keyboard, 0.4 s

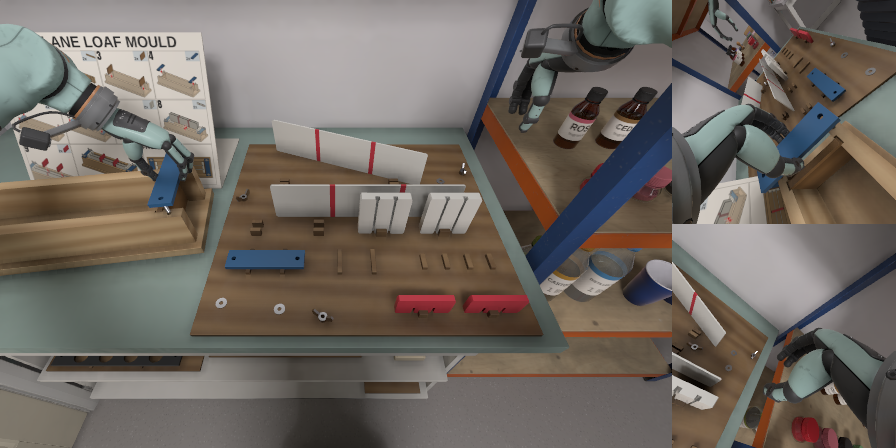R 273 236 410, 0 100 0, 18 0 98, 36, tips 12 15 104, 18 64 105, 3 64 105. L -286 339 398, -2 100 3, -99 -1 -12, 31, tips 13 -17 104, 18 -61 105, 3 -61 106. Base. Head 0 40. Camera 468, 0 76 65, 100 0 0

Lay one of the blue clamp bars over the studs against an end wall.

L> a1 f9 x15
